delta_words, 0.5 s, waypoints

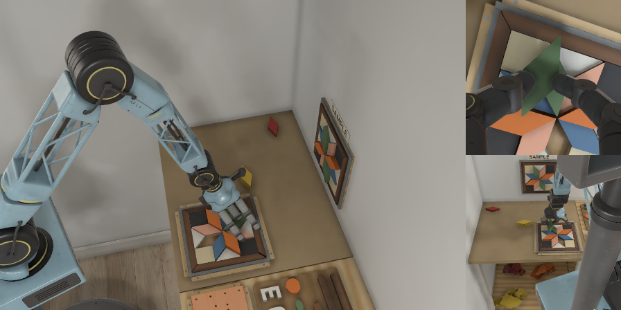R -43 1286 881, 31 94 15, 45 -1 -89, 16, tips 0 -21 176, 30 104 172, 0 19 178, -30 103 172. Base. Camera 1376, -3 76 65, 100 4 0

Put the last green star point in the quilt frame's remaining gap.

R left 62 near 62 ccw 20 tipleft 1 close 15t500504499i500501499m500496499r500500499 B500500500
